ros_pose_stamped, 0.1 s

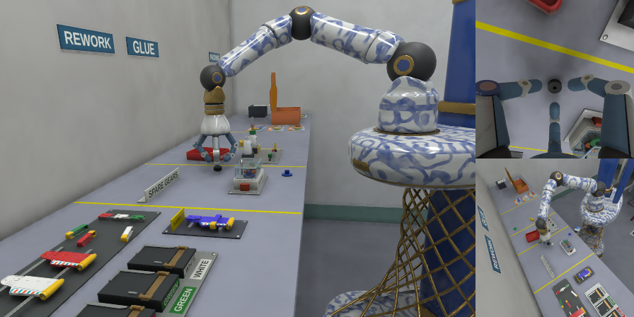R 522 -249 25, 1 0 -100, -71 71 0, 44, tips 0 -30 133, 26 15 134, -26 15 134. Base. Camera 746 699 282, -28 -93 -25, -95 30 -4
pose: {position: {x: 0.5218, y: -0.2486, z: 0.0248}, orientation: {x: -0.383, y: 0.924, z: -0.001, w: 0.003}}
gripper: {position: 0.0439}
thumb: {thumb_x: 0.0000, thumb_y: -0.0296, thumb_z: 0.1332}
index: {index_x: 0.0265, index_y: 0.0152, index_z: 0.1336}
middle: {middle_x: -0.0258, middle_y: 0.0148, middle_z: 0.1336}
base: {forward: 0.0000, left: 0.0000, turn_left: 0.000}

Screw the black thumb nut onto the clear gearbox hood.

pose: {position: {x: 0.5217, y: -0.2485, z: 0.0202}, orientation: {x: -0.383, y: 0.924, z: -0.001, w: 0.003}}
gripper: {position: 0.0392}
thumb: {thumb_x: 0.0000, thumb_y: -0.0272, thumb_z: 0.1327}
index: {index_x: 0.0233, index_y: 0.0132, index_z: 0.1324}
middle: {middle_x: -0.0226, middle_y: 0.0128, middle_z: 0.1326}
